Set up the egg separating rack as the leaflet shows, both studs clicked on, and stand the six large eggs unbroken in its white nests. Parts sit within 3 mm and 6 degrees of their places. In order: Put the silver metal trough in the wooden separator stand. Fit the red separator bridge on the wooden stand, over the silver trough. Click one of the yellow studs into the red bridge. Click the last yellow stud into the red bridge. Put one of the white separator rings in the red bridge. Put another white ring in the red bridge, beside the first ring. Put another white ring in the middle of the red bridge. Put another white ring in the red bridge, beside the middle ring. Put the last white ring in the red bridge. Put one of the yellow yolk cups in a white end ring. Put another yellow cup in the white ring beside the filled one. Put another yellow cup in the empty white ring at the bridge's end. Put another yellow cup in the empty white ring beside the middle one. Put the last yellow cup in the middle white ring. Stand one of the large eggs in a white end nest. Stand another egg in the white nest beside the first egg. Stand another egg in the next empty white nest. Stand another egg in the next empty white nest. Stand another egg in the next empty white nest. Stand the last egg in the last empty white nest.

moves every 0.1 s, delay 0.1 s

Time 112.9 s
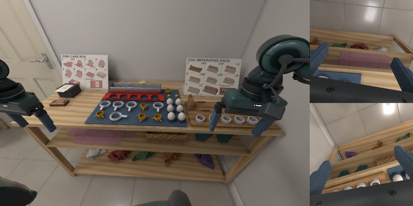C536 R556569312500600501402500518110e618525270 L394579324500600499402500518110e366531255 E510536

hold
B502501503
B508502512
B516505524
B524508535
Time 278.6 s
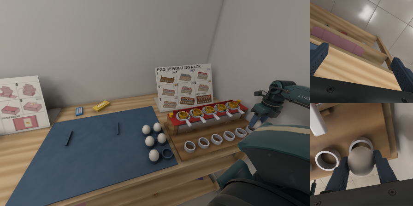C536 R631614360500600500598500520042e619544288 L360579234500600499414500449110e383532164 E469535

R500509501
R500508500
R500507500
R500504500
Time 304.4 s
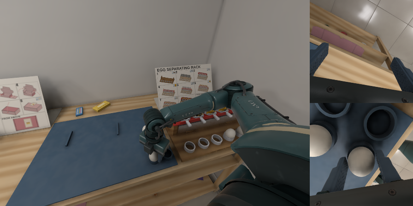C536 R497622323500600500583500445047e569553340 L360580234500600499414500449110e383532164 E469535

R500500500500500500497
hold
R500500500500500500497
hold
R500500500500500500497
hold
R500500500500500500497
hold
R500500500500500500497
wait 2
R500491500e500492501
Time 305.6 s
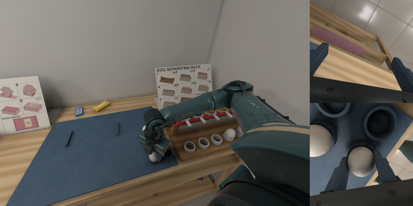C536 R497622323500600500583500445042e569554340 L360580234500600499414500449110e383532164 E469535

R501479501
R504466503
R508458506
R519456513
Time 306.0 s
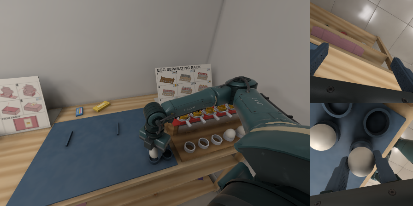C536 R498611324500600500583501445042e572547339 L360580234500600499414500449110e383532164 E469535

R532458520
R542468524
R549478526
R553487525
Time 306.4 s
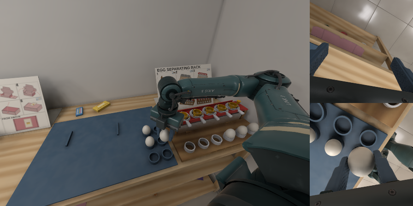C536 R513594333499600500583501445042e591542328 L360580234500600499414500449110e383532164 E469535

R556492523
R558497519
R559501516
R559505512
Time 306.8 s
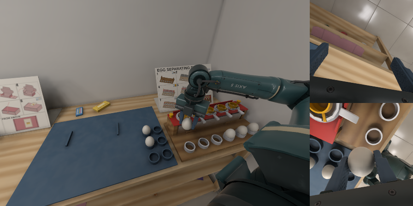C536 R539591342499600500583501445042e609543309 L360580234500600499414500449110e383532164 E469535

R559509508e525506455 Le500499500
R558516505
R553524503
R542532500
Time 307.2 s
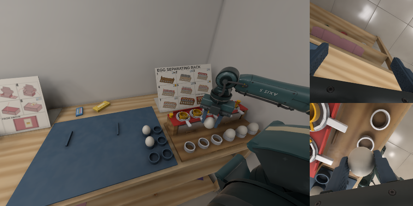C536 R565597345499600500583500445042e618545290 L360580234500600499414500449110e383532164 E469535

R529536499
R515531499
R505521499
R501510500
